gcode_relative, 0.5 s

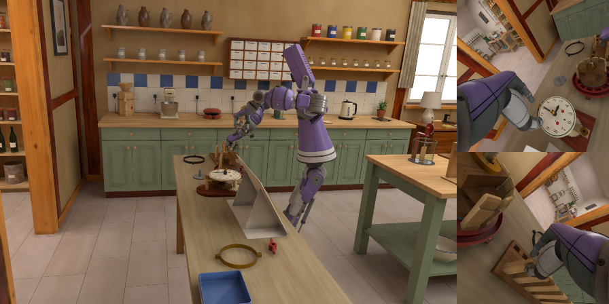R 495 -93 121, 20 -29 -94, 90 43 6, 10, tips 15 29 124, 16 65 126, 6 44 74, -10 40 66. L 374 400 373, 0 0 -100, -96 26 0, 21, tips 15 -22 124, 15 -72 125, 6 -43 74, -10 -40 66. Base. Camera 167 2263 779, 14 -95 -27, -99 -16 5

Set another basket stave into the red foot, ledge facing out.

T1 G91 G1 X-1.7 Y-1.3 Z0.0 A0.0 B0.0 C-0.5 S1.5
T1 M100 (thumb) 0.1 4.9 0.0
T1 M100 (index) 0.1 -6.9 0.1
T2 G91 G1 X0.0 Y0.0 Z0.0 A0.0 B0.0 C0.0 S21.5
